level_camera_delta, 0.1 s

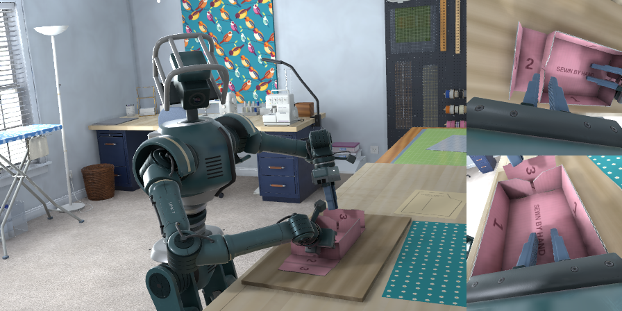R 217 610 1546, 41 52 75, 88 -2 -47, 24. L 266 544 1693, 10 95 -28, -47 -20 -86, 17. Base. Camera 639, -2 21 98, 100 8 0

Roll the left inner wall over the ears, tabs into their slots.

R498516502502500502501 L524497524504499497511 B500500500
